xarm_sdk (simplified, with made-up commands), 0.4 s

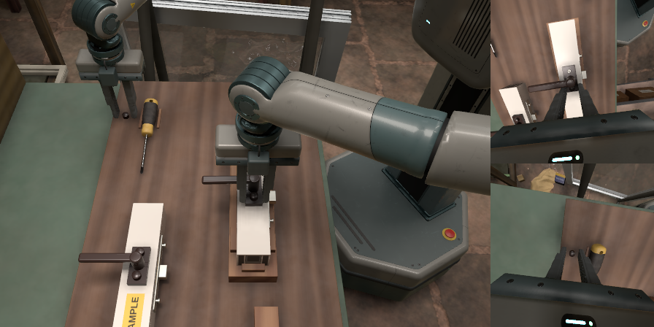R 794 -291 34, 0 0 -100, -88 48 0, 30. L 671 98 123, 0 0 -100, -88 48 0, 30. Base. Camera 905 453 790, -30 -51 -80, -87 49 2
right.set_servo_cartesian([793.9, -291.5, 33.8, -180.0, -0.2, -118.6])
right.set_gripper_position(202)
left.set_servo_cartesian([671.0, 98.1, 122.5, 179.9, -0.1, -118.6])
left.set_gripper_position(198)
base.move(0.0, 0.0, 0.0)

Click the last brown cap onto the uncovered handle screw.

right.set_servo_cartesian([793.9, -291.6, 33.4, -180.0, -0.1, -118.6])
right.set_gripper_position(3)
left.set_servo_cartesian([671.3, 98.1, 122.1, 179.9, -0.1, -118.6])
base.move(0.1, -0.1, 0.0)
